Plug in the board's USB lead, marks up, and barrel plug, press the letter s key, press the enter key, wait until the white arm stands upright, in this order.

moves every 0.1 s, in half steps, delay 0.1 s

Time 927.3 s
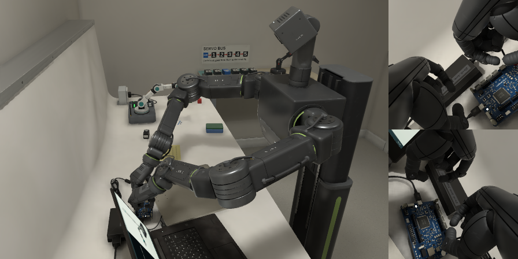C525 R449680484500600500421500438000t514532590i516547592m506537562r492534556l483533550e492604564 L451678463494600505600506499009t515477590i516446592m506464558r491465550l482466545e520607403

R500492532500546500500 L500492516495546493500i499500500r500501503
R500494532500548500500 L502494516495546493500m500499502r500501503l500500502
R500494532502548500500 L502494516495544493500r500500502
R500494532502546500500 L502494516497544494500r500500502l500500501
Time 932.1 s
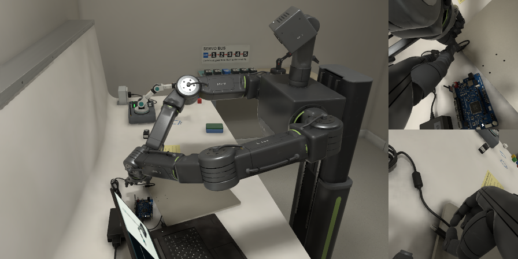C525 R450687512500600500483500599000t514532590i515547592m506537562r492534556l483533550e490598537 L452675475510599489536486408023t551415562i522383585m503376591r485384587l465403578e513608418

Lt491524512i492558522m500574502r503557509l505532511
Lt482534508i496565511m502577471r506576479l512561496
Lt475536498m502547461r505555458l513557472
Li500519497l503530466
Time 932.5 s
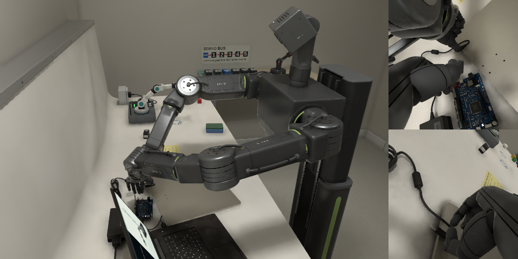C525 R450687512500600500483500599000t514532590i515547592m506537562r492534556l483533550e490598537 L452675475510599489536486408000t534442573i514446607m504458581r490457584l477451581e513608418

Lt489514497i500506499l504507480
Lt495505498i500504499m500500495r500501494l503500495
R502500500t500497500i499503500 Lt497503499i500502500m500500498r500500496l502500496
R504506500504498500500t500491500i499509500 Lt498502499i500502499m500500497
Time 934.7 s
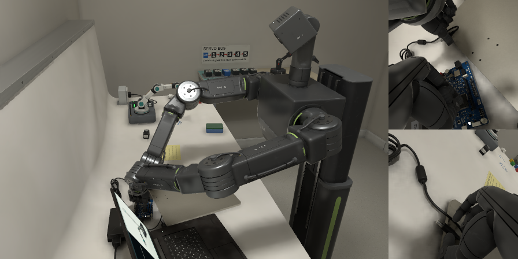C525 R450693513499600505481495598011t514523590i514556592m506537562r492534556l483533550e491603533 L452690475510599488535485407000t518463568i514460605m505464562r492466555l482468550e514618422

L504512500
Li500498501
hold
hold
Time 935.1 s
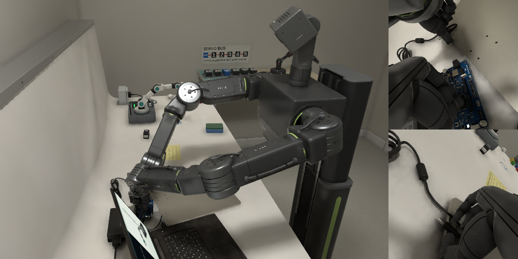C525 R450694513499600505481495598011t514523590i515556592m506537562r492534556l483533550e491603533 L452691475510599489535486408000t518463568i515465603m505464562r492466555l482468550e514618423

R500500500 Li499495502
Li499494502
R500502500t500505500i500495500
hold
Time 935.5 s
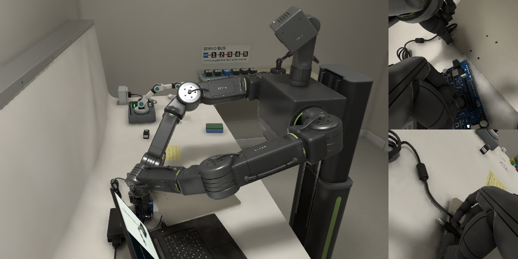C525 R450694513499600505481495598009t514524590i514555592m506537562r492534556l483533550e491604533 L452691475510599488535486408000t518464568i515465603m505464562r492466555l482468550e514618423

Ri501495500 L502508498i498493502
Ri501495500 Li498492503
hold
Rt500501500i500495500 Li498491503
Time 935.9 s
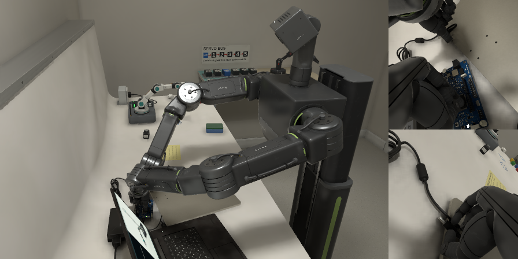C525 R450694513499600505481495598003t514528590i515550591m506537562r492534556l483533550e491604533 L452691475510599488535486408000t518464568i515465603m505464562r492466555l482468550e514618423

Rt500502500i500496500
Rt500503500i500496500 Li498489503
R502498500500498500500t500499500i500499500 Li497488504
R502490498500494500500t501502499i501497499m500500499r500500499 Li497487504
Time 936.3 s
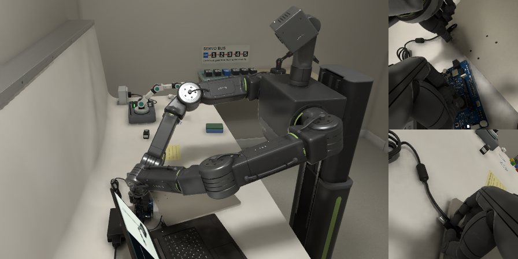C525 R450693513499600505481495598001t514529591i515548592m506537562r492534556l483533550e491603533 L452691475510599488535486408000t518464568i515464603m505464562r492466555l482468550e514618423

R502486496500486500500t501505497i501495497m500500497r500500497l500500498 Li497485504
R501486494500476500500t501507497i501494497 Li497486504
R501490492500466500500i501494497m500500497l500500498 Li497485504
R501494490500460500500t501507497m500500497r500500498l500500498 Li497484504
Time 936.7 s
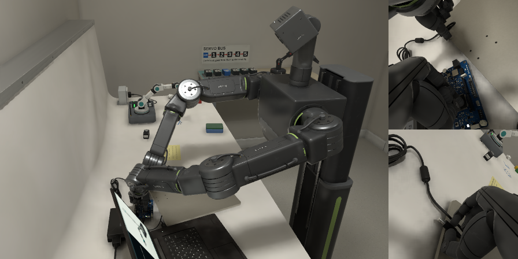C525 R450691512498600505468495595000t514529590i516547591m506537559r492534553l482533548e491600534 L452690475510599489535486408000t518463568i515464603m505464562r492466555l482468550e514618423

R503496490500456500500r500500498 Li497483504
R503496490500454500500m500500497r500500498l501500498e497484522
R503496490500454500500r500500498e496494532
R501496490498454500500m500500498r500500498l500501498e495502542
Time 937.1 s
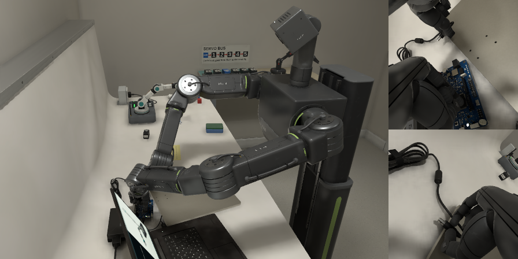C525 R451691510497600504443495582000t514529590i516547591m506537556r492534551l483533545e490597538 L452690475510599489535486408000t518463568i515463603m505464562r492466555l482468550e514618423

R501496490498454500500m500500498r500500498e495506540 Li497483504
R501496490500454500500e497504540
R504498486500454500500e498502530 Li497483504
R504500484500454500500i501494497m500501499r500501499l500501499 Li496482504
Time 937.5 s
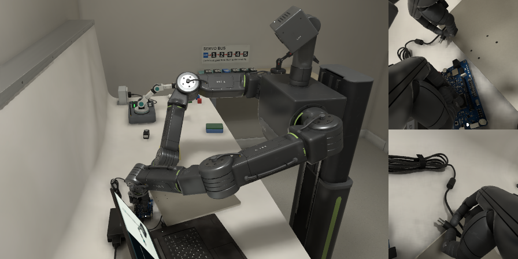C525 R451690508496600503422495563000t515529590i516546591m506537554r492534549l482534544e490597544 L452690475510599489535486408000t518463568i515462604m505464562r492466555l482468550e514618423

R504502484498454500500e499498522 Li496481504
R502504482498454500500e500510534
R502504482498454500500e501524544 Le500510504
R502506482500454502500r500501499e503526543 Le502506504
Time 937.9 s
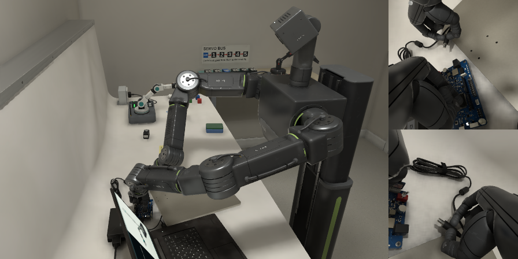C525 R451691504496600502408496538000t515529590i516546592m506538553r492534548l482535543e490598550 L452690475510599489535486408000t518463568i515461604m505464562r492466555l482468550e513618423

R502506482500454502500e505526545 Li496481504
R504506482498454502500e504518535
R504506482498456500500e504514531
R502504484498458500500e504514531
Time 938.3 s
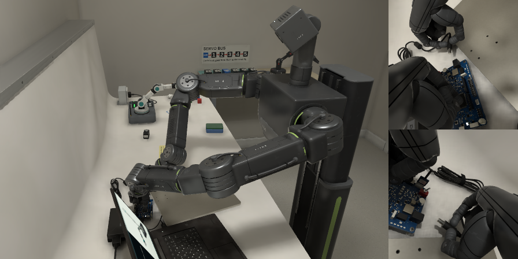C525 R452692501495600500401495511000t515529590i516546592m506538553r492535547l482535543e490601556 L452690475510599489535486408000t518463568i515461604m505464562r492466555l482468550e514618423

R502504486500466500500e505516527
R501504490500474500500
R501502492498482500500
R501502494498486500500
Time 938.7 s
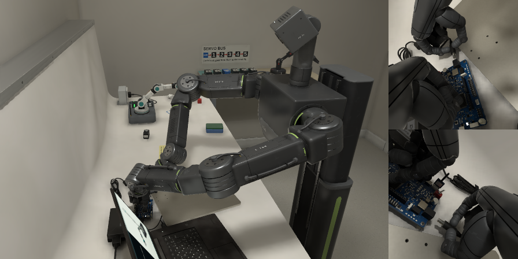C525 R452692499495600499400495493000t515529590i516547592m506538553r492535547l482535543e491603560 L452690475510599489535486408000t518463568i515460604m505464562r492466555l482468550e513618423

R501502494500490500500
hold
hold
hold
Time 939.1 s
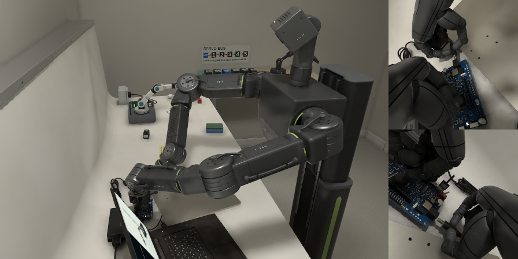C525 R452692498495600499401495489000t515529590i516547592m506538553r492535547l482535543e491603560 L452690475510599489535486408000t518463568i515461604m505464562r492466555l482468550e513618423

hold
hold
Li497482503
R498502500
Li497483503
hold
Li497483503
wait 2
R502500500494502499500t501508496i501492495r499501499 Li497482503
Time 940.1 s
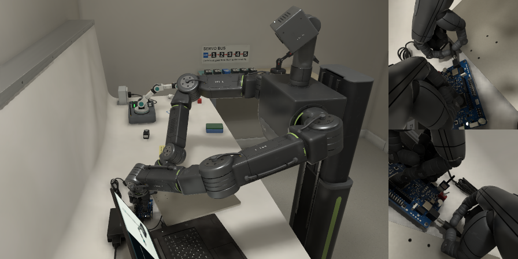C525 R452693498495600499401495489000t515529590i516547592m506538553r492535547l482535543e491603560 L452690475510599489535486408000t518463568i515461604m505464562r492466555l482468550e513618423

R502498500488504499500
R502500500488504499500t502509496
R502500498
R501502492t501509496 Li497481503
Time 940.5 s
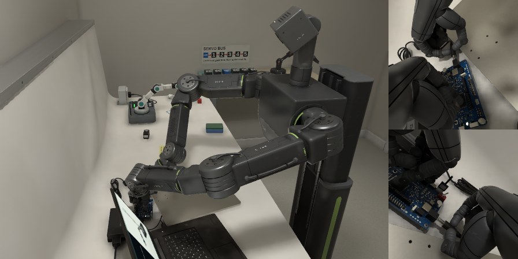C525 R452693498496600494401495491000t515529591i516546592m506538553r491536547l482535543e491604562 L452690475510599489535486408000t518463568i515461604m505464562r492466555l482468550e513618423

R501500490
R501500488
R501500488
R501500488 Li496480503
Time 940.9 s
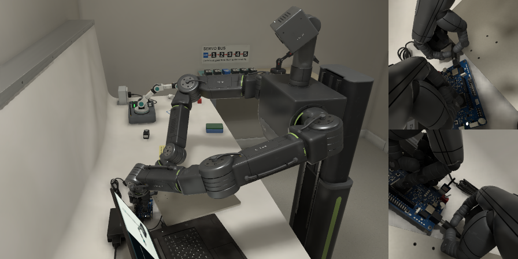C525 R452693496496600493401495491000t515529591i516546592m506538553r491536547l482535543e491605560 L452690475510599489535486408000t518463568i515461604m505464562r492466555l482468550e513618423

R501500490
hold
R501498494
hold
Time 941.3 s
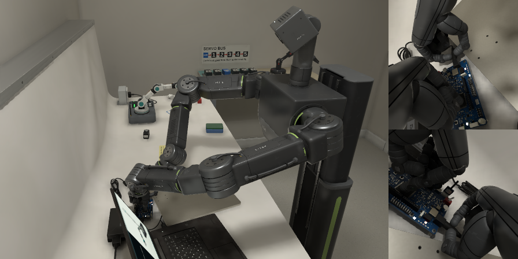C525 R452693495496600493401495491000t514530591i515547592m506538553r491536547l482535543e491605559 L452690475510599488535486408000t518463568i515461604m505464562r492466555l482468550e514618423

Li496479503
hold
Li496478504
hold
hold
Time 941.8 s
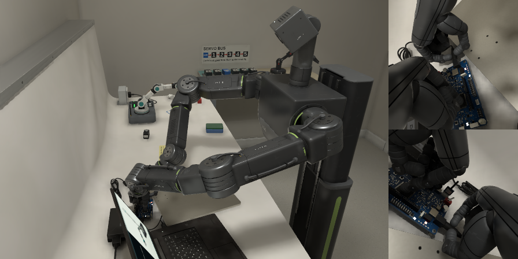C525 R452693495496600493401495491000t513530591i515547592m506538553r491536547l482535543e491605559 L452690475510599488535486408000t518463568i515461604m505464562r492466555l482468550e513618423

R502500498 Li496480504
R502500500 Li496479504
R502500504
R500500504
R500500504
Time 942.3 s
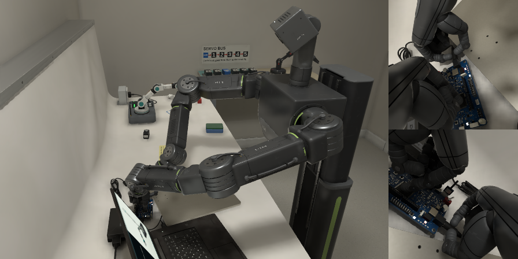C525 R453693495496600493401495491000t514530591i516547592m506538553r491536547l482535543e491605560 L452690475510599489535486408000t518463568i514460604m505464562r492466555l482468550e514618423

hold
Li497481503
Li497482503
Li497481503
Rt501507497i501493497 L504510500i497484504
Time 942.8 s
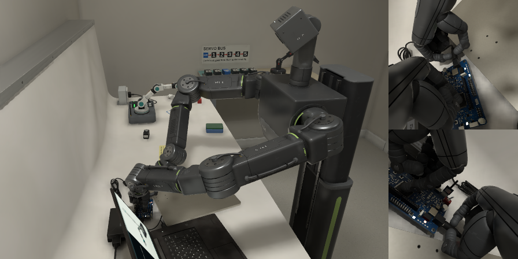C525 R452693495496600493401495491000t514530591i516547592m506538553r491536547l482535543e491605560 L452690475510599489535486408000t518463568i514459603m505464562r492466555l482468550e514618423

R500496502t500502499i500498499 L504502500i497486504
R500490502t500499500i500501500 L504490500i497488504
R501470506t500499500i500502500 L502470500i498490503
R503450512t500498500i500502500 L504448498i498493502e496466483
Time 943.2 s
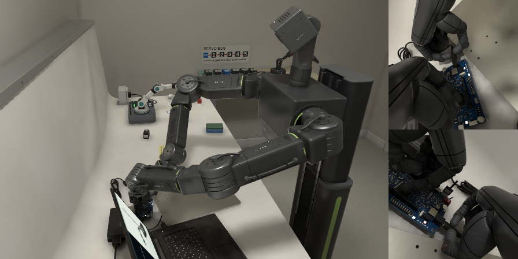C525 R452692496496600493401495491001t514529591i515547592m506538553r491536547l482535543e491603561 L452689475510599488535486407000t518463568i513452606m505464562r492466555l482468550e513617422

R508432533502496500500t500495500i499506500m500499503r500499502l500499502 L515424492i500503500e502448462
R513426558504490500500t500496500m500499506r500499503l500498503e519456579 L533414480500496500500i501507499e511438441
R520426583504484498500m500499506r501497504l501498503e534460603 L560430455498492500500i501507499e528438413
R523432597504480496500t501500500m500500505r500499505l501499503e550470621 L584454433496486500500i501506498
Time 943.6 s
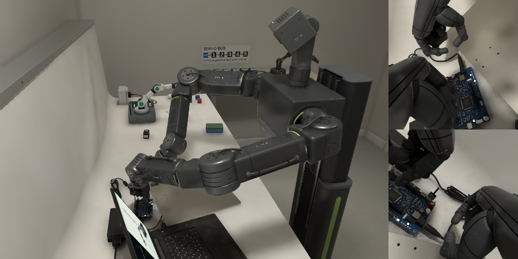C525 R453680503496600494401495487007t514525591i515553592m506537557r491535549l482534545e494595573 L455677473510599488536486408000t518463568i513453606m505464562r492466555l482468550e515606412

R526436606504478496500m500500503l500500503e564478624 L602474421494484497500i501506498
R526438608506478497500m500500502r500501503l500500503e575486620 L609482416496484498500
R524438606506480497500r500500502e582492610 L609486416496484496500i500499501
R525444598506480497500m500500501e583500596 L609486414495484495500i500499501
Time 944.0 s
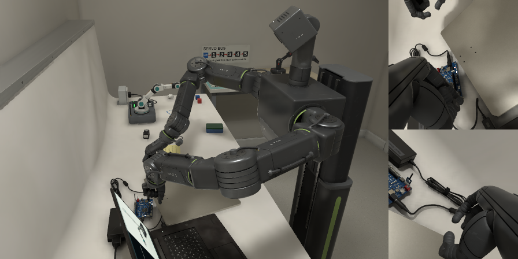C525 R457669521498600497403497475007t515525591i515554592m506536561r492534554l482533549e507592595 L472672459510599486545483412000t518463568i515462604m505464562r492466555l482468550e527597392

R521454579504484496500r500500501 L603488409495484495500i500498501
R515466558502488496500r500500501 L598492405494482497500
R508482533502494498500 L587498395494482497500
L574504386494482497500
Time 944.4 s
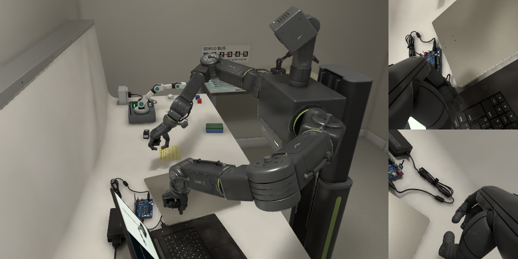C525 R461661535500600499406499466007t515525591i515554592m506536562r492534555l482533550e518592606 L490670443513598485554480418000t518463568i515460605m505464562r492466555l482468550e545594378

R502498502 L559512376495484495500
L545518372494484497500
L540520370492486497500e592510471
L535522371492486497500e583508478
